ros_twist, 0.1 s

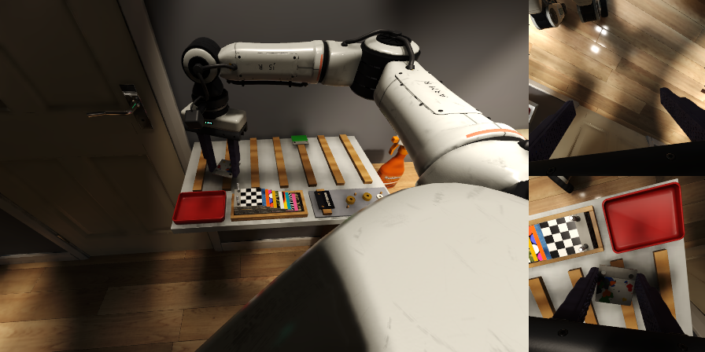R 501 -228 77, 0 0 -100, 85 53 0, 55. L 405 245 254, 0 0 -100, 0 100 0, 128. Base. Head -40 46. Camera 131 -52 457, 53 -45 -72, -65 -76 0

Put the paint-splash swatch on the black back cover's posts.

right_twist: {linear: {x: -0.071, y: 0.002, z: 0.061}, angular: {x: 0.02, y: 0.02, z: -1.33}}
right_gripper: {position: 0.044}
left_twist: {linear: {x: 0.000, y: 0.000, z: 0.000}, angular: {x: 0.00, y: 0.00, z: 0.00}}
left_gripper: {position: 0.128}
cmd_vel: {linear: {x: 0.000, y: 0.000}, angular: {z: 0.00}}
head: {pan: 0.00, tilt: 0.00}
